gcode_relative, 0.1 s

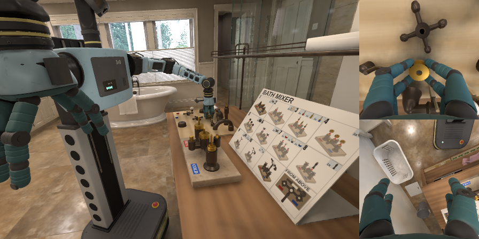R 345 -428 304, 0 0 -100, 0 100 0, 112, tips 19 -66 131, 19 66 131, -19 66 131, -19 -66 131. L 451 449 36, 0 0 -100, -34 94 0, 19, tips 19 18 130, 19 -18 130, -19 -18 130, -19 18 130. Base. Camera 586 -578 416, -30 89 -36, 95 29 -7

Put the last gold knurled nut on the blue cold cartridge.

T2 G91 G1 X-4.0 Y-12.6 Z16.8 A0.0 B-0.1 C1.5 S4.3
